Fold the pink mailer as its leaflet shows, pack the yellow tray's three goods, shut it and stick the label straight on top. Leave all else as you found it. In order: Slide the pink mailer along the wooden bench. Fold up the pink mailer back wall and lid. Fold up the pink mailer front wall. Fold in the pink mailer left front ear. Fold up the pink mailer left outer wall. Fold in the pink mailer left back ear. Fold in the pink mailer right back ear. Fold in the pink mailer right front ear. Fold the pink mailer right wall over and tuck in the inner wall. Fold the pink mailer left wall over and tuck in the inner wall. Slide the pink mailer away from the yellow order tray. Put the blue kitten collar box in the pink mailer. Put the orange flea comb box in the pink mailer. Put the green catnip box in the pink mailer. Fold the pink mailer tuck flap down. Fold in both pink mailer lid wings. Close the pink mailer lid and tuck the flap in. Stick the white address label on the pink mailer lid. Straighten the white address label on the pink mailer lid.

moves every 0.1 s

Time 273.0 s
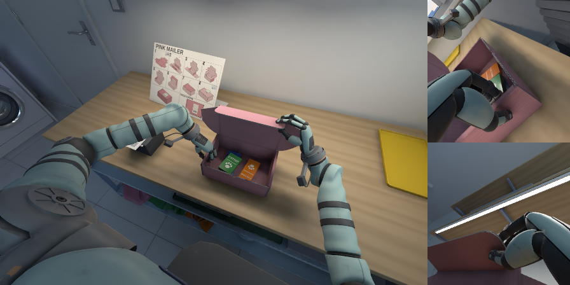C550 R542591341420501560515404522000t510535603i517548604m502547603e564617240 L485637343500600500407500536006t513471603i518452604m504452605e406586311 E527546

R502496499493499505500t501502499i500500499m500499500 L500497499
R502496499493499505500t500501499i500500499m500500499 L500497498t500500499i499499499m500499499
R504496498494499505500t500499499i500502500m500501499 Lt500502499i500498499m500498499
R514496494495499504500t500489500i500510501m500509500e513501493 L501498499t500508500i500491500m500491499
R524497489496499503500t501491501i501506501m501506501e520500490 L500495499t500506501i500492501m500493500
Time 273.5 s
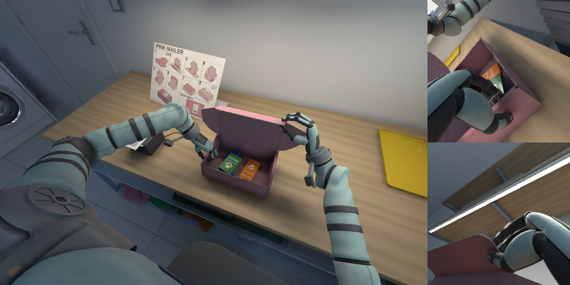C550 R546590340419502558523409535010t511531602i516554605m501552603e568618237 L486636343500600500407500536016t513475603i517446604m503446604e407586311 E527546

R529497486496499503500t501487502i501509501m501510502 L499478500t500509502i500489502m500491501
R530497485497499503500t501493501i501504500m502504501 L497460502t500505501i500495501m500496501
R530499478499499501500t501490501i500508500m501508501 L492456508t500507501i500494501m500494501
R528500471501499499500t501496500i500502500m501502500 L486459515t500503500i500499500m500498500
R520500477503498495500t501492500i500506500m500507500 L484462520500501500500t500507500i500495500m500494500
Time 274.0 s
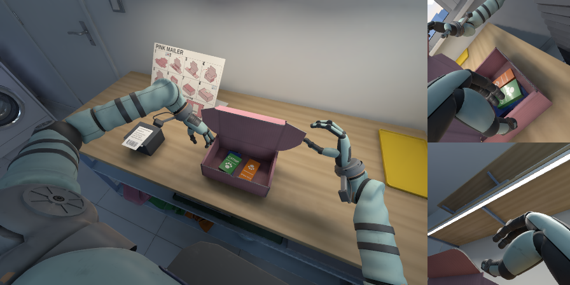C550 R561590330418502557524411539030t512519604i517562605m503561605e578619227 L481618347500600500407500536033t513483605i517437605m503438605e403575314 E527546

R512500488505497490500t500497500i500502500m500502500e508497502 L484465520501502499500t500502500i500499500m500499500
R506499496507496487500t500492500i500507500m500508500e504495512 L486471518502503498500t500507500i500494500m500494500
R503499500508495485500t500497500i500501500m500502500e504492516 L489478515504505496500t500502500i500498500m500498500
R502499500508495485500t500492500i500506500m500507500 L493484511506508494500t500507500i500493500m500493500
R502499500508496485500e508490515 L495489507507510493500
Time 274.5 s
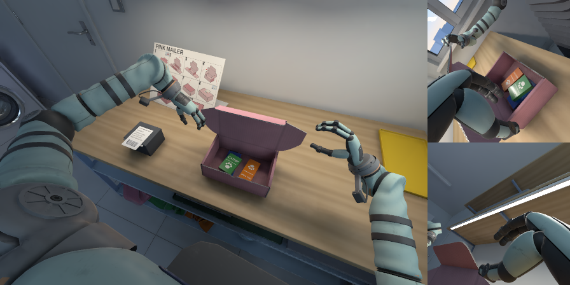C550 R565591327416517551496404526045t512511604i517568605m503568605e582616232 L475604357508599507411504546046t513490605i517431605m503431605e402568315 E527546

R502499499508496485500e506490516 L497492505508511492500
R502499499508495485500 L499494504509512492500
R502499500507495485500 L499494504509511492500
R502499500507496485500 L499494505509511492500
R502499500508496485500 L499494505509512491500
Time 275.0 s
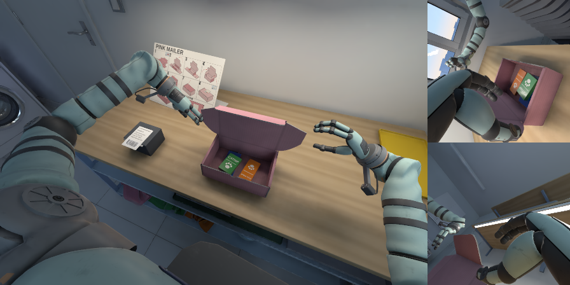C550 R565592328418532548470405512051t512507604i517571605m503571605e587610239 L474601361525595519423508563052t512493605i517428605m503429605e401571314 E527546

R502499500508496485500 L498494504509512491500
R502498500507495485500 L499494504509511492500
R502498499507495485500 L499494505509511492500
R501499499508496486500 L499494505508512492500
R501499499508496486500 L498494505508512492500
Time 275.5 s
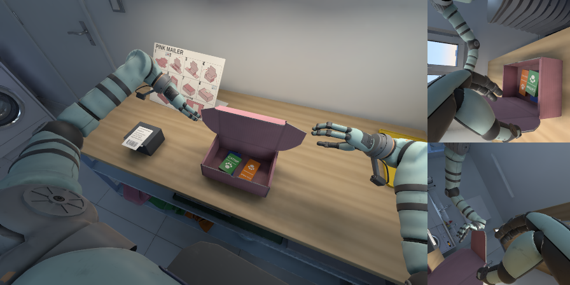C550 R566593329426547548444417494051t512507604i517571605m503571605e592603243 L474599364545585526441507580052t512493605i517428605m503429605e403575314 E527546

R502499499508495485500 L498494505509511491500
R502499499507495485500 L499495505509511491500
R501499500508496485500 L499494505509511492500
R501499500508496485500 L499494505508511493500
R501499499507496485500 L499496503505507495500
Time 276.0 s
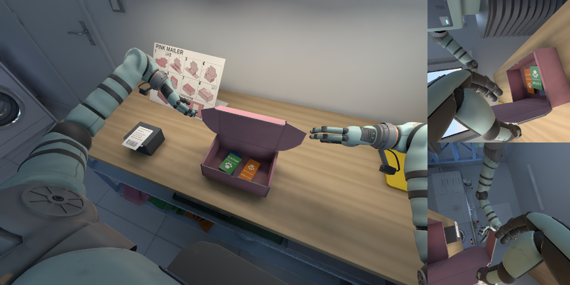C550 R567594329438560550423441476051t512507604i517571605m503571605e596598247 L473596368565571526462501592052t512493605i517428605m503429605e406577316 E527546

R501499499507496485500
R502499499508495485500
R501500498508495485500
R501499499508496485500
R502499499508496486500
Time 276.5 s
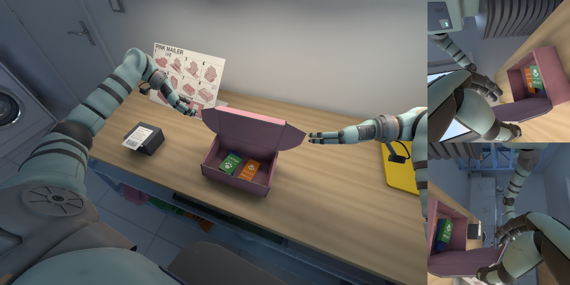C550 R569594330452568556413470462051t512507604i517571605m503571605e598593249 L473596369566571527462500593052t512493605i517428605m503429605e407577316 E527546

R501500499507496486500
R501500499507496485500 L501498498
R501500499508495485500
R501499499507496486500
R501499498504498491500
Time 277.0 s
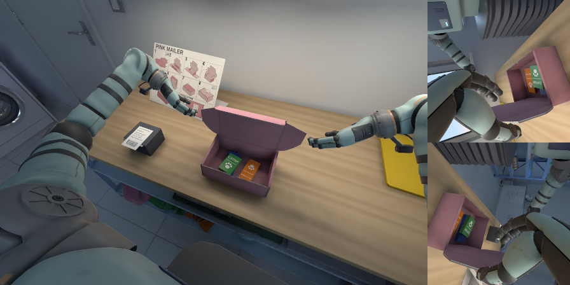C550 R569595330466571562412499453051t512507604i517571605m503571605e600591250 L473595368566571527462500593052t512493605i517428605m503429605e407577316 E527546

hold
hold
hold
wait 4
R496508507501499500500t500504500i500498500m501499500 L508507500501499500500t500497500i500501500m501501500
R491517515502499500500t500508500i500495500m501498500 L516517503502499500500t501493500i500504500m501502500
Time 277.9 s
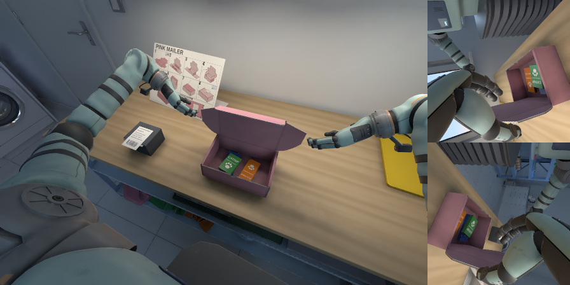C550 R569597332467571562412500452051t512508604i517571605m503571605e598591251 L475597369565570527462500592051t512493605i517428605m503429605e408579316 E527546

R489520518503499499500t500504500i500496500m500496500 L519520505502499499500t500495500i500505500m500505500
R490520519503499499500t500505500i500497500m500498500 L519520505502499499500t500496500i500503500m500502500
R490519518502499499500t500501500i500498500m500498500 L519520504502499499500t500499500i500502500m500502500
R490517515502499499500t500504500i500495500m500495500 L517518502503499499500t500496500i500505500m500505500
R492510505502502499500t500504500 L510509498502498500500t500496500
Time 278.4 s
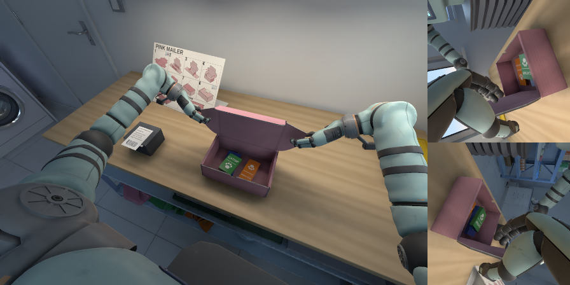C550 R563608341466569564413503450041t513514604i517566605m504568605e589592258 L484608372566568530461497592042t513487605i517433605m504432605e416586317 E527546

R495502496501504499500i500495500m500495500 L503502495501497500500t500496500i500505500m500505500
R496499492500505500500t500503500i500496500m500495500 L499498493500497500500t500496500i500505500m500505500
R495498491500504500500t500503500i500496500m500495500 L500497492500498500500t500496500i500505500m500505500
R495499492501504500500t500503500i500496500m500495500 L500499492500498500500t500496500i500505500m500505500
R494499494501504501500t500499500i500496500m500495500e494511493 L501499492t500496500i500505500m500505500
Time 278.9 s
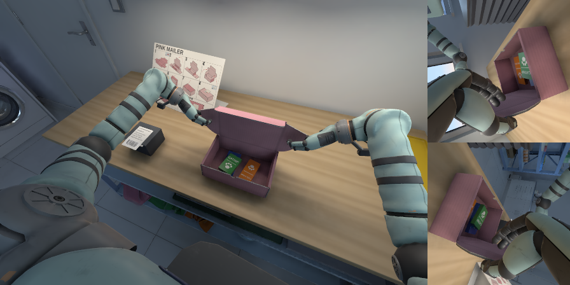C550 R560610340472568568410504458028t513518604i517559605m503559605e588598253 L485610370565568534456496590028t513482605i517442605m504441605e414589314 E527546

R494499493500504501500i500496500m500496500 L501499491500499500500t500501500i500505500m500505500
R494499493500504500500i500496500m500495500 L501499491t500497499i500502499m500501499
R494499493501505500500i500496500m500495500 L501498491501499499500t500492498i500503499m500501499
R494499493501505501500i500496500m500495500 L502498490501498499500t501489498i500503499
R494498493500504500500i500496500m500495500 L502499490t501487497i500506498m500502499
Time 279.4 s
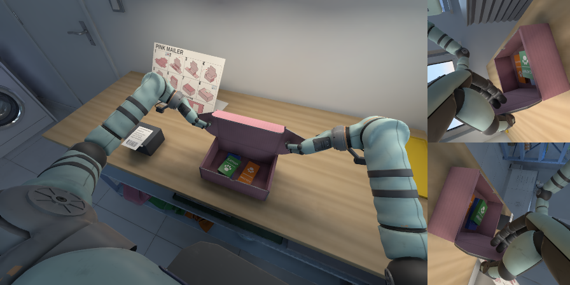C550 R557610337477567570406504466024t513516604i517553605m504552605e586603249 L486610365564567537454496588017t513476603i517447604m504445605e411591311 E527546

R494499493500503500500i500496500 L501499491500499500500t501489497
Rt500506499i500499499m500499499 Li500505499m500504499
Rt501513498i500496498m500498498 Lt500498500i500502500
R500499499500501500500t501513498i500496498 Lt500498500i500502500m500505499
Rt500511498i500496498m500497498 Lt500496499i500502500
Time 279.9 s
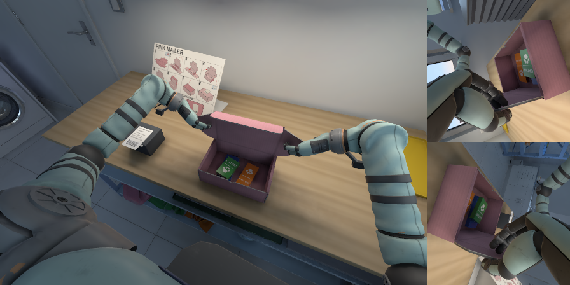C550 R555610335479567571405504469017t513520604i517548604m504550605e586605247 L486610364564567537453496588007t514469602i517453603m504446604e410592310 E527546

Ri500497499m500495498 Lt500493498i500503499
R499498498500501500500i500498499m500494497 L501499498500498500500
R495499498501507500500t500506499i500496499m500492497 L503499494500492500500t501492498i500504499m500506499
R491499497501514501500t500507499m500492497 L506499491500486499500
R489499496501518501500e491514487 L507499489500483499500t501492497
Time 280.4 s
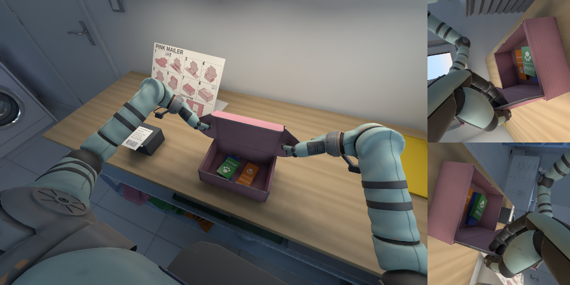C550 R554610335485567573403504476007t513526603i517543602m503547603e583608244 L486610362561567542446496584004t513468602i517456602m504449604e408594306 E527546

R489499497501518501500t501508498i500497500m500495499e494511488 L507499488500482499500t502490497m500504499
R489499498501518501500t501509498i500497500e492510490 L508499489500482499500t502489496i500502499m500504499
R489499498501518501500m500498501e492509491 L509499491500482498500
R489499499501518501500t501511497i500497499m501498500e494506493 L510499492500482498500t502488496i500503499e502515486
R490499501501518501500t501511497i500497499m501497500e496504496 L510499493500483499500
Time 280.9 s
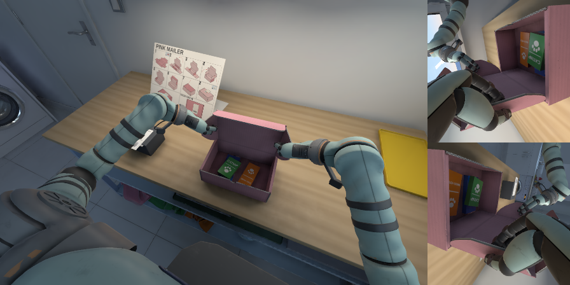C550 R549610335511566574401502513001t513528603i517539602m503542603e580613239 L490610358543566561419498559001t513468603i517457602m504453604e405600298 E527546

R491499502501517501500i500496499m500496499e495503499 L510499493500483499500
R491499502501517502500e493503501 L510499494500482498500i499504499
R490499502501518502500t501511497i499495499e491503502 L511499495500482498500
R490499503501518501500t501512496i499495498m500497499e489502504 L511500495500483498500i499506498m500501500
R491500503502517501500i499494498m501497500e487502504 L510500495501483498500m500503499
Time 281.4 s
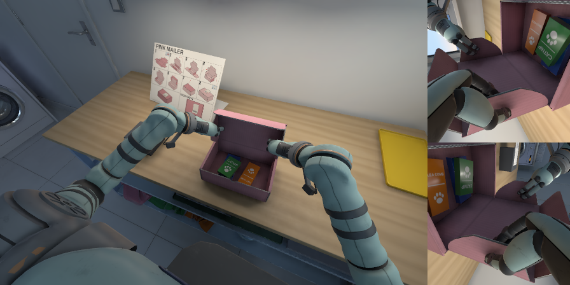C550 R544610336534566567411499545000t513528603i517539603m503541603e576615240 L495610356522565572404501529000t513467603i517456603m504454603e410608293 E527546

R492500502503517501500t501513496i499493497e486502503 L509500495501482498500
R491501502503518500500e486502504 L510500495502482497500
R491502503504517500500e486501505 L510501495503483497500m500501500
R492502502506516500500e488502503 L508502494504484497500
R492503499507514499500e493502500 L507504493506486496500
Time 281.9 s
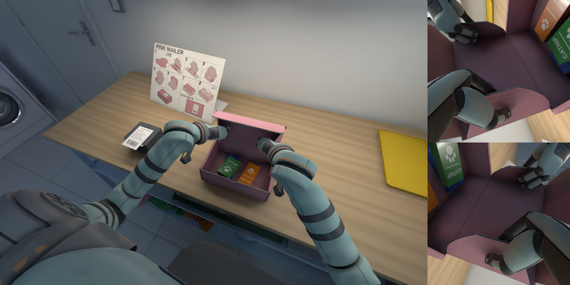C550 R540611337554561558430494571000t512528604i516539603m504540604e569616242 L498611354501561579400505497000t513467603i516456603m504455603e424619283 E527546

R493507495511509497500e502503494 L504507491509491494500
R494510491514505495500e508506485 L500510489513495493500
R495513489515502494500i501492496m499500500 L497512488515498493500
R496515488516499494500 L496514488516501494500
R498517488515494494500 L494517489515505495500
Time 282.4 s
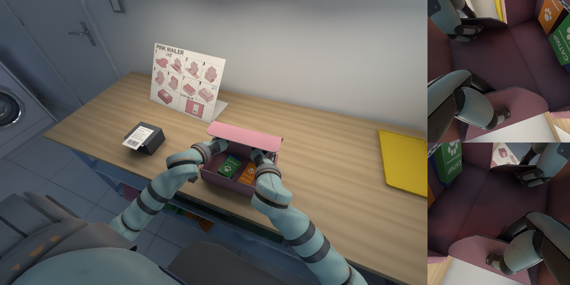C550 R538616333563541566436480574000t511528604i519538603m503540604e572619234 L497616350500541591402519491000t512467603i516456604m504455603e423624264 E527546

R499518489512492493500t505514496e517504478 L493518490513508497500
R500512493507494495500m501498498e508503485 L496512495508506498500
hold
hold
L501501500
